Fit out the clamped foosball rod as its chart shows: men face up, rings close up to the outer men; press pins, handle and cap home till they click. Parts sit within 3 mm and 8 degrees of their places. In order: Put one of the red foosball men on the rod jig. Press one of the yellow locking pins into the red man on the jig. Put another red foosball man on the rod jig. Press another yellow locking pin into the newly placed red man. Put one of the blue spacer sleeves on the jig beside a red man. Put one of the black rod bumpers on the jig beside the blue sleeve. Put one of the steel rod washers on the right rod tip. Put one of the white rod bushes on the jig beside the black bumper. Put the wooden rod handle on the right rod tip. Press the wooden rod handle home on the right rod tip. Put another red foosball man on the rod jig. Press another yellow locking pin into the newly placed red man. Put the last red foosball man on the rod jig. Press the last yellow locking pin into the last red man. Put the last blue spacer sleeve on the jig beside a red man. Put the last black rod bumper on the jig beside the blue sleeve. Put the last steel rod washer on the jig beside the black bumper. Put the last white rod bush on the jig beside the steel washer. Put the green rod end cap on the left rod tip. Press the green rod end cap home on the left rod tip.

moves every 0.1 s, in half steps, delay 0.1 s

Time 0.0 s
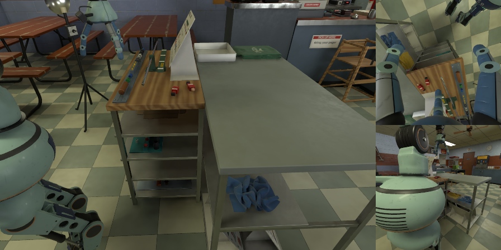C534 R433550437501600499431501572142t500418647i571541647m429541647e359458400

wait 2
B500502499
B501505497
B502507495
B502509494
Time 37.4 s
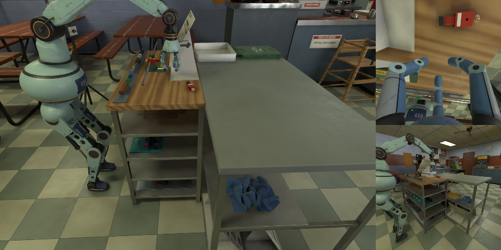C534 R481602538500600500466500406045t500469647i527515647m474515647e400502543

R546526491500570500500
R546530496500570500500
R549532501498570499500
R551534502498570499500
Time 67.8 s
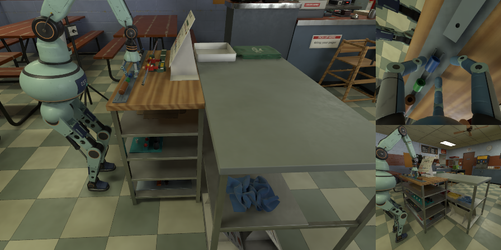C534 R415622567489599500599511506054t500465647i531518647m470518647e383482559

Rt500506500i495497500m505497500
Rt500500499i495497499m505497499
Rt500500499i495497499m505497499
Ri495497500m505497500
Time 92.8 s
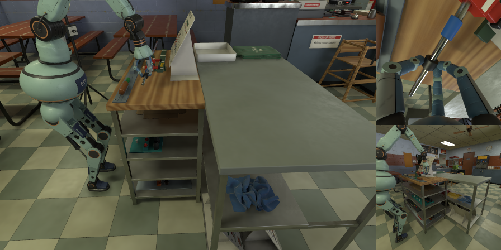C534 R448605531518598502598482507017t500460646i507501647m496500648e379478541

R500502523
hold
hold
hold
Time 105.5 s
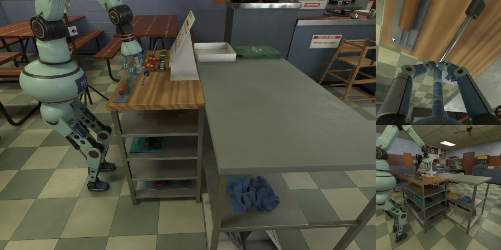C534 R439594502514599502599486504002t500487647i507503648m494502648e371474530

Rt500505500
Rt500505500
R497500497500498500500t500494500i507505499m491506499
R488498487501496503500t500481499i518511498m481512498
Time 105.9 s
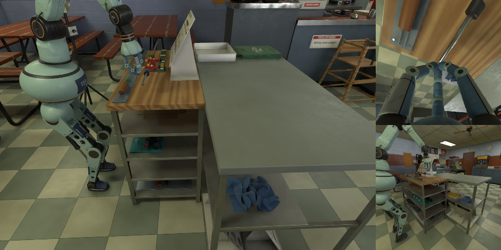C534 R439594502514599502599486504000t500491647i507504648m494503648e371474530

R480498473500492506500t500469499i528516499m472517499
R473498464501488509500t500473500i525515500m475515500
R467496456501486509500
R464496453500484511500
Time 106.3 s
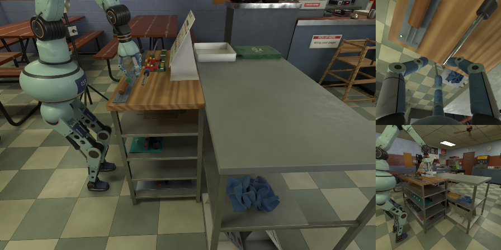C534 R434593496509600504599491511060t500461647i532519647m468519647e370474527

R460496451502482511500
R461496449502482511500
R461496449502484511500
R459498449502484511500
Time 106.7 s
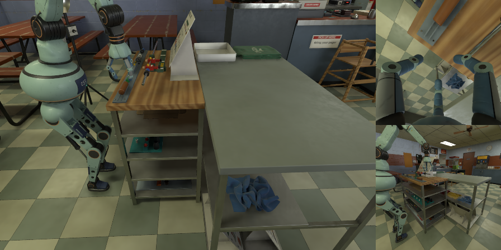C534 R425592485500600506597498524069t500457647i537522647m463521647e370476521

R461496449502482511500
R461496449502482511500
R461496449504482512500
R461496449505484510500
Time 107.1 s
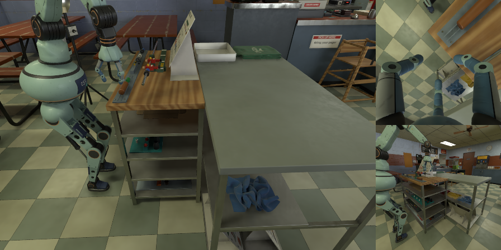C534 R416592473491599508593506537069t500457647i537522647m463521647e369478515

R461496449505484510500
R461498449505482510500
R463498450505484510500
R463498450505484510500
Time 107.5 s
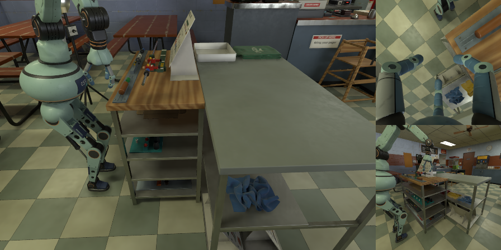C534 R407591462482598510587510549069t500457647i537522647m463521647e369481509

R464496453505484510500
R468496458505486510500
R474498467504488508500
R479500475502492505500
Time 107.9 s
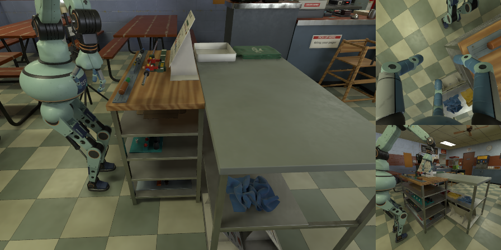C534 R399590453474596512580514559069t500457647i537522647m463521647e369484503

R485498482501494503500
hold
hold
hold
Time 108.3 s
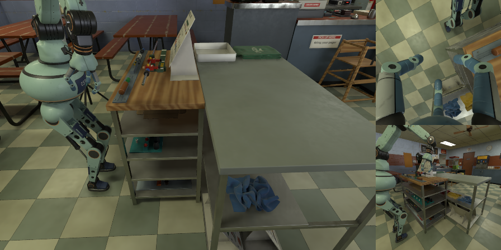C534 R397590449472595512577515562069t500457647i537522647m463521647e369485502

hold
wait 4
B500498500
B500494500
B500491500
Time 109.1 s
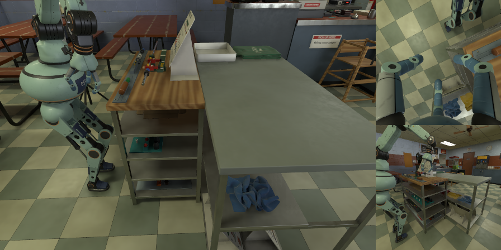C534 R397589449472595512577515562069t500457647i537522647m463521647e369485501

B499488500
B499485500
B500482500
B500479500
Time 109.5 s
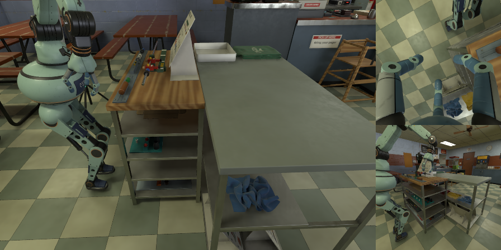C534 R397590443472595512577515562069t500457647i537522647m463521647e369485494

B499476500
B499474500
B499472500
B499469500
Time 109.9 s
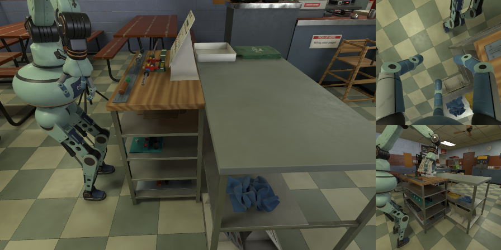C534 R397590432472595512577515562069t500457647i537522647m463521647e369485483

B499467500
B499466500
B499465500
B499464500
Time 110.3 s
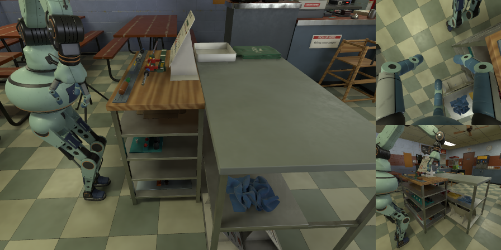C534 R397590418472595512577515562069t500457647i537522647m463521647e369485468

B499463500
B498462501
B498461501
B499461500
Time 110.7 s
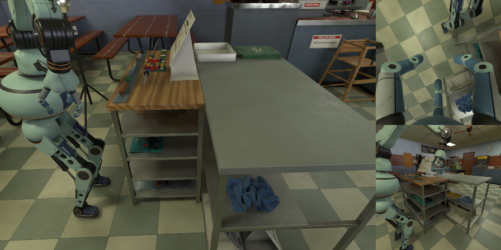C534 R398590403472595512577515562069t500457647i537522647m463521647e369485455

B499461500
B499462500
B499463500
B499463500
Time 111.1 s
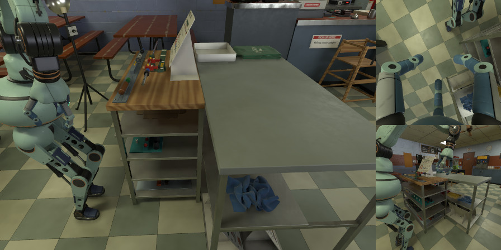C534 R398590384472595512577515562069t500457647i537522647m463521647e370485434

B499464500
B499466500
R500500500 B499468500
B499470500
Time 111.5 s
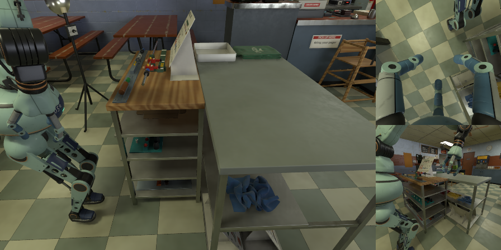C534 R398590368472595512577515562069t500457647i537522647m463521647e370485419

B499472500
B499474500
B499476500
B499479500
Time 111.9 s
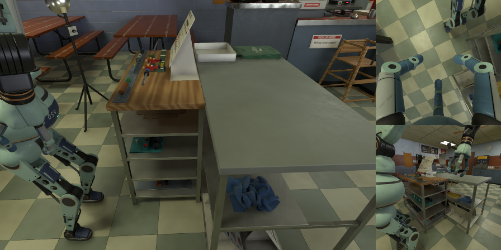C534 R398590356472595512577515562069t500457647i537522647m463521647e370485407

B499482500
B499485500
B500488500
B500492500
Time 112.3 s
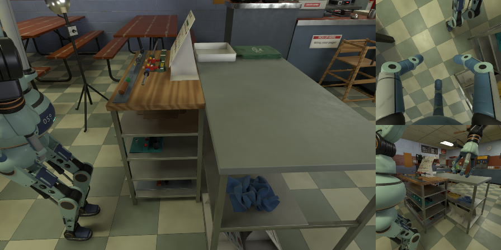C534 R398590349472595512577515562069t500457647i537522647m463521647e370485400

B500495500
hold
B502497501
B505493503
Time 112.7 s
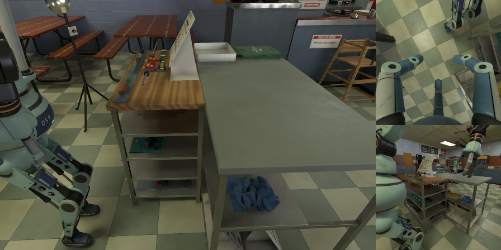C534 R398590347472595512577515562069t500457647i537522647m463521647e371485399

B509488506
B513483508
B517478510
B520474512
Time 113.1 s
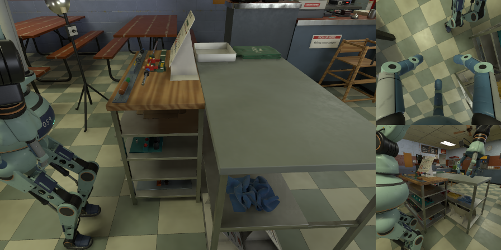C534 R404590344472595511576515563069t500457647i537522647m463521647e375485395

B522470514
B525468515
B526466516
B527465516
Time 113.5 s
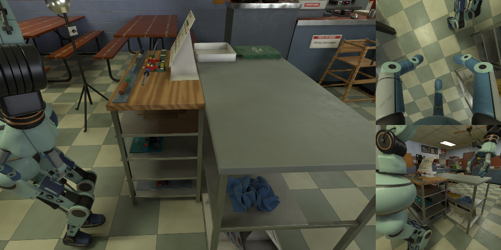C534 R420590333471595510573515566069t500457647i537522647m463521647e391485382

B528464517
B527465517
B526466516
B525468515
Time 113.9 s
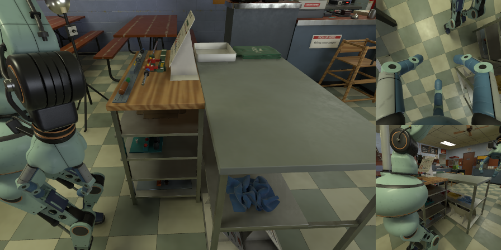C534 R439590323471595509570515570069t500457647i537522647m463521647e407485371

B523470514
B521473513
B518477511
B514482509
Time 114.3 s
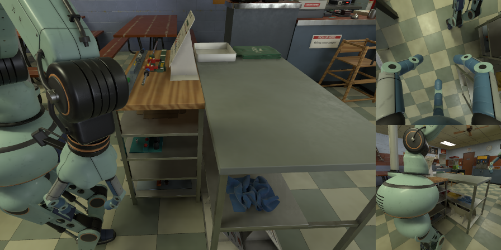C534 R455590316470595507567515573069t500457647i537522647m463521647e420485362

B510487506
B507491504
hold
hold
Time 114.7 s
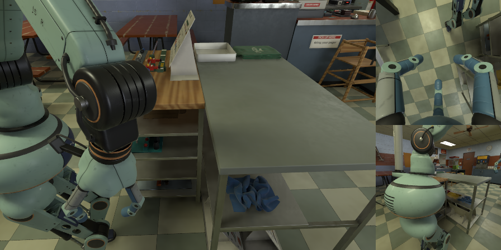C534 R462590313470595507565515574069t500457647i537522647m463521647e425485360

hold
hold
hold
hold
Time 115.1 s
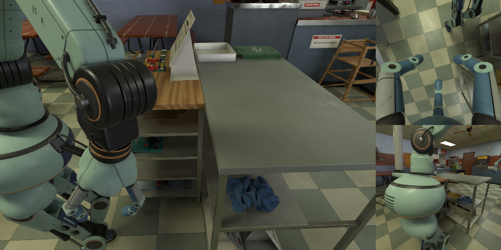C534 R461590313470595507565515574069t500457647i537522647m463521647e425485360

hold
hold
R500502500
R498508499e500510500
R498518499e499520502
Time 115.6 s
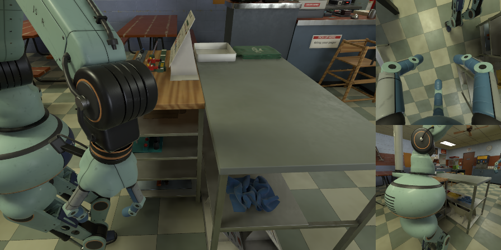C534 R461590313470595507565515574069t500457647i537522647m463521647e425486360

R497526501e498532503
R497530501500500500500e498538503
R500538500e498546503
R501546498e499550502
